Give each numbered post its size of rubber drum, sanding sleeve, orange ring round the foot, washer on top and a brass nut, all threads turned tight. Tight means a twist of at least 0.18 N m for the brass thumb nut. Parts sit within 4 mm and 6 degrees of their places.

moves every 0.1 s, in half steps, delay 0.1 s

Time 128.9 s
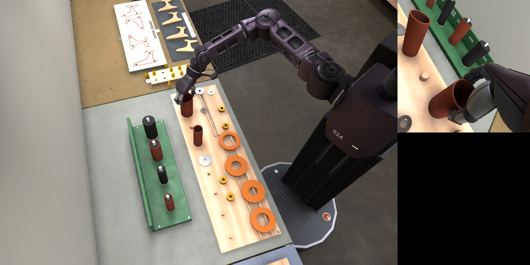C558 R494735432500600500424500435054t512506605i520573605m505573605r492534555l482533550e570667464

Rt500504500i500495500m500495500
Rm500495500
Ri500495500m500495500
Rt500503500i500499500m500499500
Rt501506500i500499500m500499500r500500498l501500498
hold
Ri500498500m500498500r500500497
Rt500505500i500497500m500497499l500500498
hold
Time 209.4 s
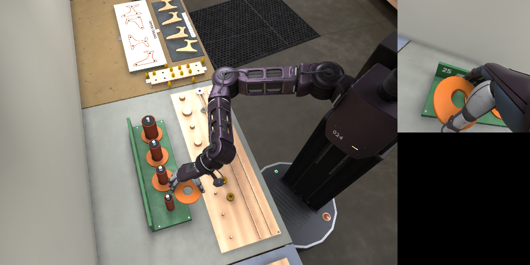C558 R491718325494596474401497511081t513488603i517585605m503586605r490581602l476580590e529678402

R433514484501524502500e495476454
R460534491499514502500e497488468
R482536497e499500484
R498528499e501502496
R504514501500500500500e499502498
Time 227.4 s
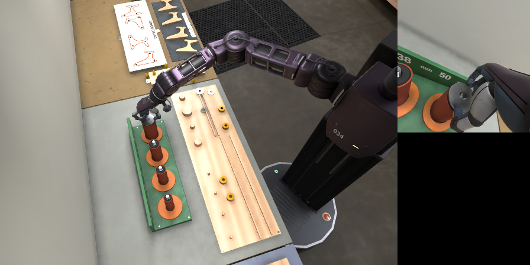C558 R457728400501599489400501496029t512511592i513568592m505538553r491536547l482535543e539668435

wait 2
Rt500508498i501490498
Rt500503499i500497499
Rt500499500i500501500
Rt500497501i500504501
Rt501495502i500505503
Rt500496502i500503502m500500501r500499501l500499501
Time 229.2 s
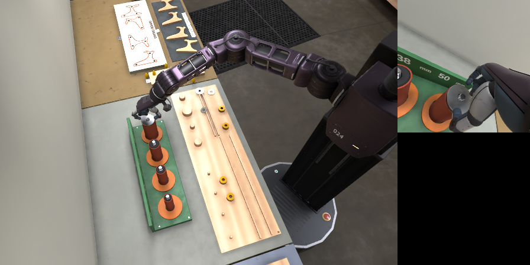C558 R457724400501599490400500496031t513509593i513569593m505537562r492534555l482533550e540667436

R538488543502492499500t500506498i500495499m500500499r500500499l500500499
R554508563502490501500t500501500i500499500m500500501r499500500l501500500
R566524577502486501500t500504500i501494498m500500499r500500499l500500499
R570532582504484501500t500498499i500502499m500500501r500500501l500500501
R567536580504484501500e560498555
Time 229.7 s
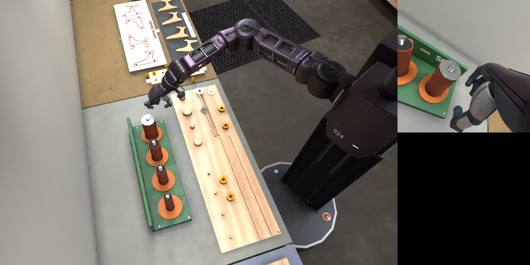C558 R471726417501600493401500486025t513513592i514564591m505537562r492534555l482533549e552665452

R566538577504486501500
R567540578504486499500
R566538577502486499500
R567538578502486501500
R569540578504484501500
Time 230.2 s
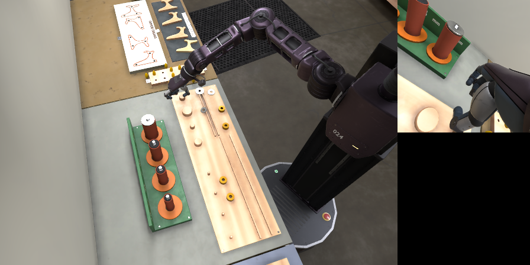C558 R487736437501600496404500473029t513511591i513568591m505537563r492534556l482533550e567663462

R567540578504484501500
R564540577504484501500
R561540574504486501500e572558525
R556538565504486501500
R545534547502490499500
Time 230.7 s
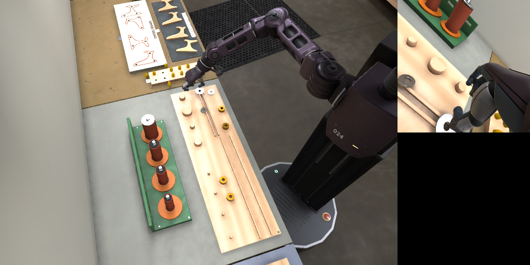C558 R504747457500600499408499461029t513511591i513568591m505537563r492534556l482533550e583672469

R530526531502494499500
R517516516502496499500
hold
R502500499
hold
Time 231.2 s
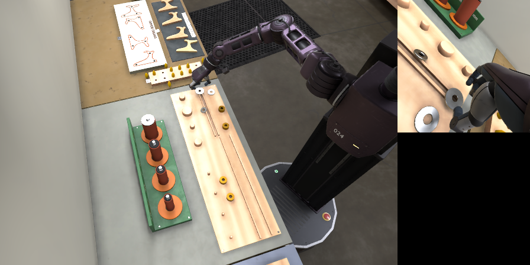C558 R508751462500600500409500458029t513511591i513568591m505537563r492534556l482533550e587676469

hold
hold
hold
R499498496
R497498497
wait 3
R501512498
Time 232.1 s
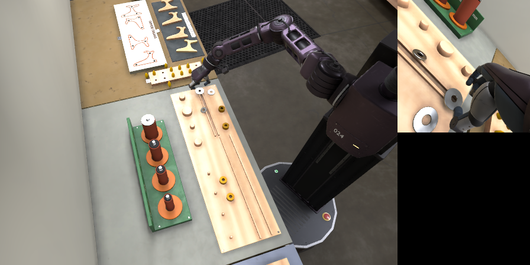C558 R508751462500600500409500458029t513511591i513568591m505537563r492534556l482533550e587676469

R501524496
R501530496
R501526496t500503500i500495500
R501516498t501505500
hold
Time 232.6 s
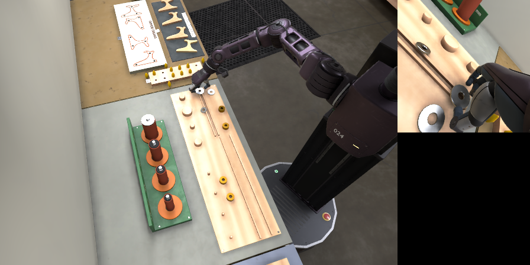C558 R508757461500600500409500458025t513513591i513564591m505537563r492534556l482533550e586680468

R501500498t501504500i501495500
hold
Rt499499500i500499500
R499498498t499503499i500495499m500500498r500500498l500500499
R499496498t500508498i501492497m500500497l501500498
Rt501510498i502491497r500500497
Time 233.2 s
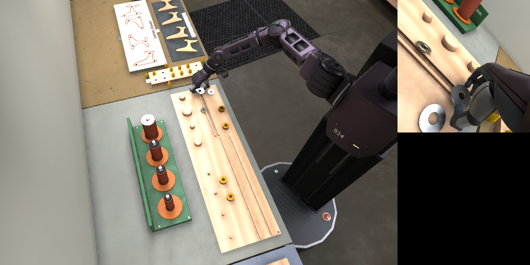C558 R508757461500600500409500458022t513514591i514562591m505537562r492534555l482533550e586680468

R501496496t502511497i502489496m500500497l501500498
Rm500500497r500500498l500500498
Rt501512497i501488496r500500498l500500498
Rm500500497r500500498l500500498
hold
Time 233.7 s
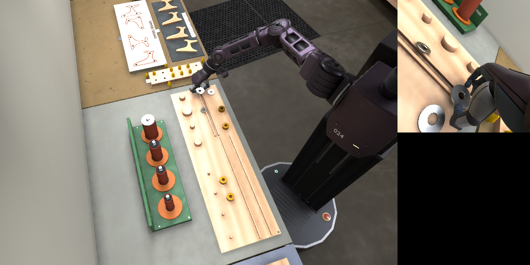C558 R508756461500600500409500458022t514514591i514562592m505537557r492534551l482533547e586680468

R501492498m500500498r500500498l500500498
R501482498m500500498r500500498
R493470483
R479462458
R465456429t501512496m500501499r500501499l500501499
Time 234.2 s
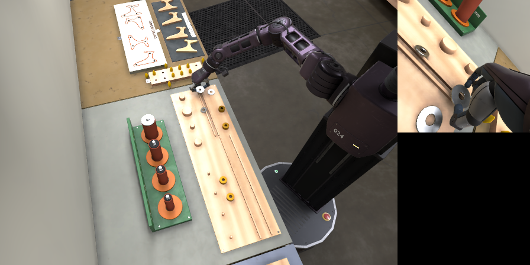C558 R507752460500600500409500458022t514514591i514562592m505537554r492533549l482533544e584675468

R458456412
R455458403
R456460398
R456460400r499501499l500501499
R454458399501502502500
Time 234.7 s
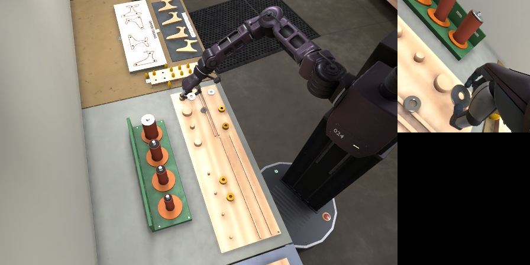C558 R496742437500600500409500458022t514515591i514562592m505538553r492534548l482534544e570664464

R454458401
R454460401
R454460401
R455460403
R455458403
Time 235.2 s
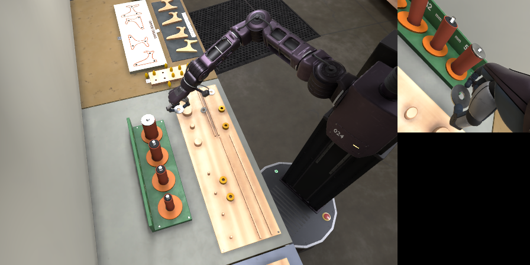C558 R483732412500600500409500459022t514515591i514562592m505538553r491535547l482535543e556665455

R455458403
R454460401
R455462403
R458462406
R462466413
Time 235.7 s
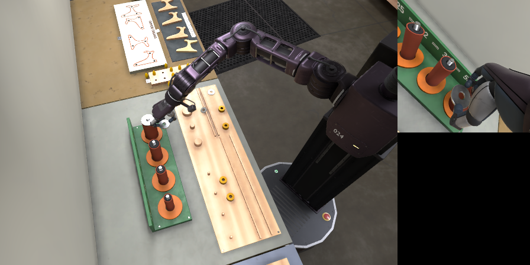C558 R471722388500600500409500459022t514515591i514562592m505538553r491535547l482535543e541666439

R469476428e462494440
R477488448
R488494472
R497498490
R502498499
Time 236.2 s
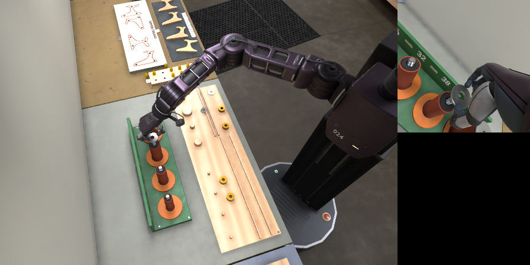C558 R464718374500600501409500459022t514515591i514562592m505538553r491535547l482535543e535666428

hold
R504498499
hold
hold
R504498501
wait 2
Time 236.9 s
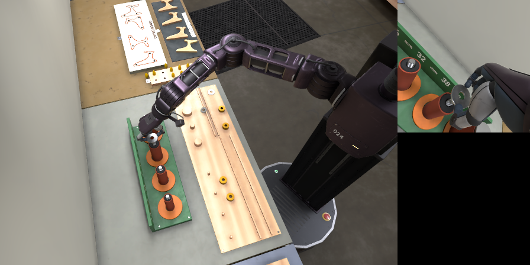C558 R464718374500600500409500459022t514515591i514562592m505538553r491535547l482535543e535666429

hold
R504514501501500502500
R504530501
R504534501
R502526499
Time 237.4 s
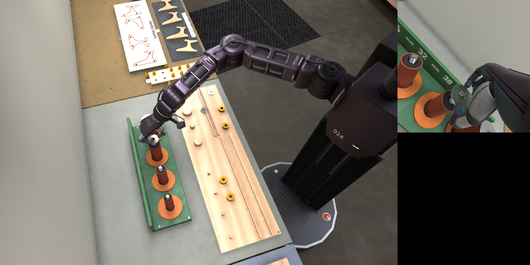C558 R465722374499600501409499459022t514515591i514562592m505538553r491535547l482535543e535667429

R502518499501500502500
R502510499
R504504499
hold
hold
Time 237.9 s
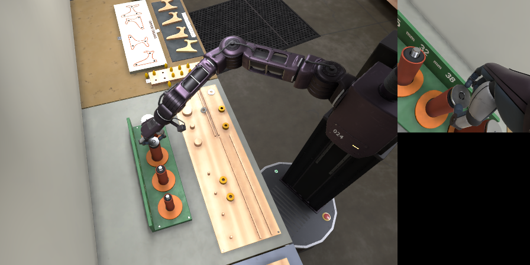C558 R465725374498600501409499459022t514515591i514562592m505538553r491535547l482535543e535668429

hold
R502504499
R502510499499500498500
R502512499
R501510498
hold
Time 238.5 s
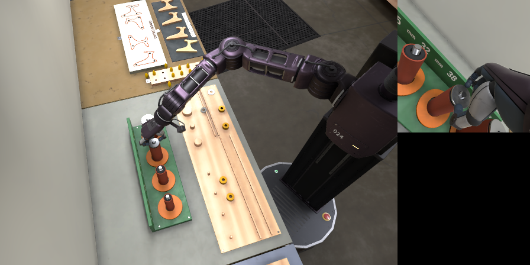C558 R465728374499600501409500459022t514515591i514562592m505538553r491535547l482535543e535669428

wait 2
R504500499t500506499i501494498
Rt500499500i500499500
Rt500498500i500502500
Rt500496500i500505500
Rt499497500i499505500
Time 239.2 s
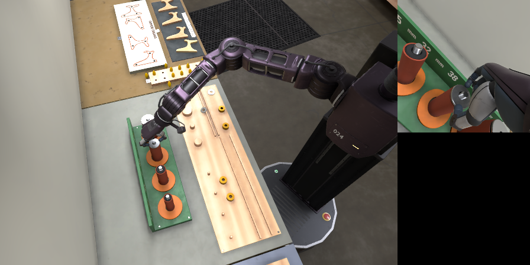C558 R465728374499600501409499459025t514513591i514564592m505538553r491535547l482535543e535669428

R502498499i499504500m500499503r500499503l500499503
Rm500499506
Rm500499506r500498504l501498505
Rm500500505r500500505l500500503
Rm500500504r500500504
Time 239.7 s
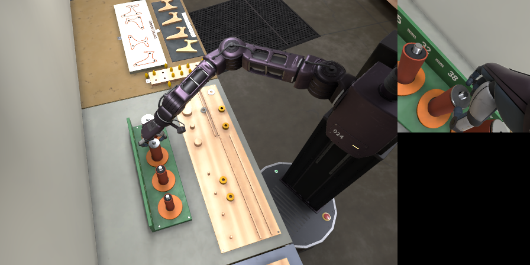C558 R465728374499600501409499459028t513511591i513568592m505536560r491533552l482533547e535669428

Rt500501499l500500501
Rr500500502l500500501
hold
R502496499t500502500i500498499l501499502
R502480499t500503500i500496499l501499501
R505464503t500501500i500498499l501499501
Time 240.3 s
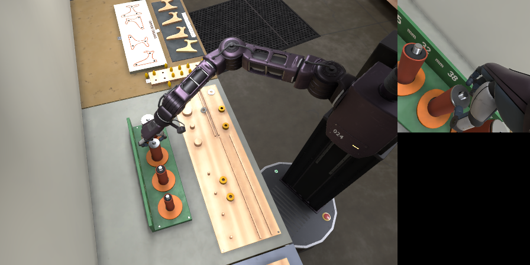C558 R465727374499600501409500459025t513513590i513566591m505536562r491534555l482533550e535668428

R516464520500496500500t500502500i500497500
R531478541500494500500t501500500i500501500
R544500566500490500500
R555516582500486500500t500499500i500501500
R559524589499484498500
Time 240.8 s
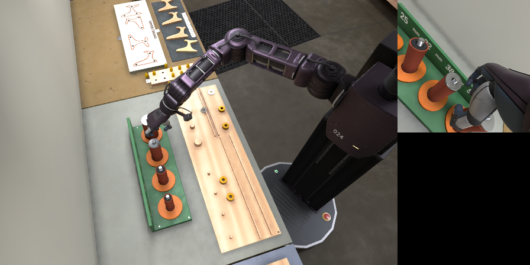C558 R473724387499600501412499453024t514514590i513565591m505536562r491534556l482533550e543667441

R559526589499484498500
R559530587500484500500
R561532586500484500500
R559532587501484498500
R557532588501484498500
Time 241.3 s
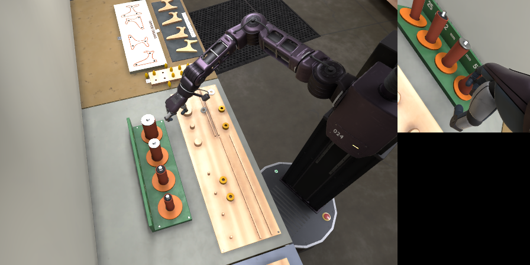C558 R488732410499600500419500441025t513513590i513565591m505536562r491534556l482533550e559664457

R558532585500484500500
R558532585500484500500
R558532585500484500500
R557532588499484498500
R556532586499484498500e570554527
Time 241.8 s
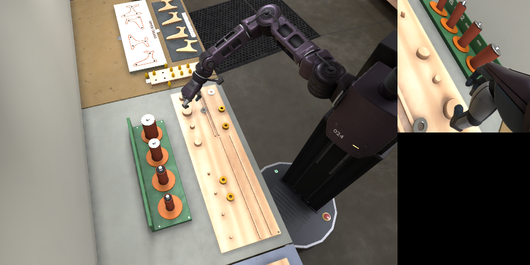C558 R502740433500600500428500430025t513513590i513565591m505536562r491534556l482533550e574664466

R556532584500484500500e569560524
R560534583500482500500e561554516
R558534583502482499500
R551532575502486499500
R542530565502488499500
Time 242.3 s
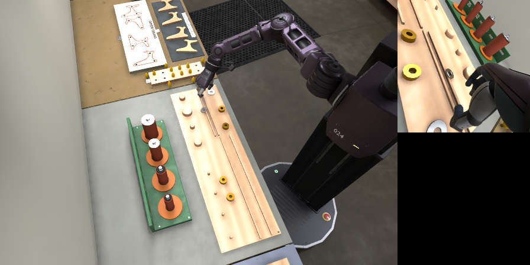C558 R517749454499600500439499421025t513513590i513565591m505536562r491534556l482533550e589677469

R530524547502492499500
R519518530
R510510512500498500500
hold
hold
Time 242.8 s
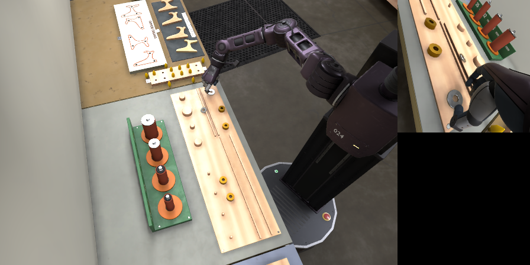C558 R522753461499600499442499419025t513513590i513565591m505536562r491534556l482533550e591681469

R499498498502500499500
hold
hold
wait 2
R496500495
hold
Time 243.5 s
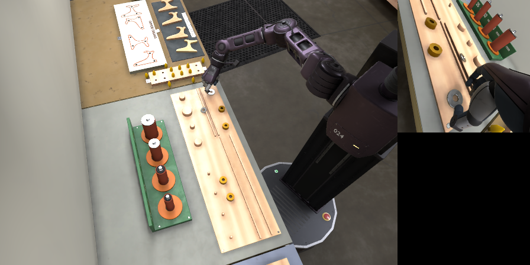C558 R521753461500600500442500418025t513513590i513565591m505536562r491534556l482533550e591680469

hold
hold
R501512498
R501524498
R501530498
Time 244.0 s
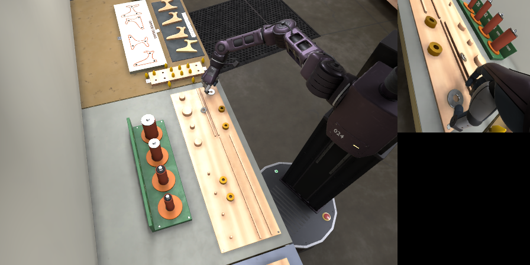C558 R521756461500600500442500419025t513513590i513565591m505536562r491534556l482533550e590682469

R499524498t501504500i501495500
R499514498
R501506498i500495500
Rt500502500i500495500
Rt500502500i500498500
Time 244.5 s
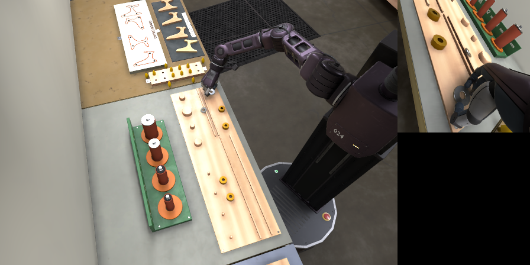C558 R521759461500600500442500419019t514517590i514560591m505536562r491534556l482533550e589685468

Rt499500500
R499498498t500502499i501497499m500500498r500500498l500500499
R499496498l500500498
Rt501504499i501495499m500500497r500500497
R501496496t500504499i500494498l500500498
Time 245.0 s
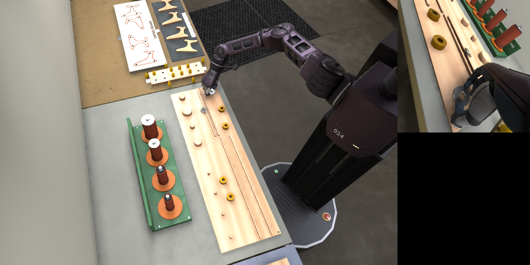C558 R521759462500600500442500418018t514517590i514560592m505536560r492533554l482533548e589684468

Rt500505499i501493498m500500498r500500498
Rt500506498i501492497m500500498r500501498l501501498
R499498498t500507498i501491497m500500498
Rt500508497i501491497m500500498r500501498l500501498
R499492498
R501482496t500510497i502489496m500500498r500501498l500500498
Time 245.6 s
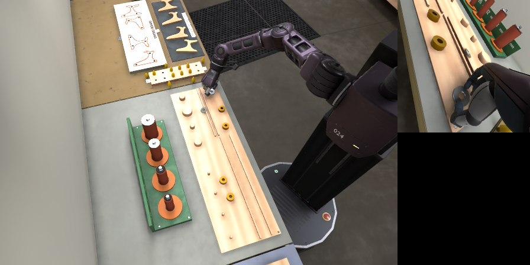C558 R521759461500600500442500419018t514517591i514559592m505537557r492534551l482534545e590684468

R494472479
R482464451t500511496i502488495m500500498r500501498l500501499
R467462424
R460462405
R458464400m500501499r500501499l500501499
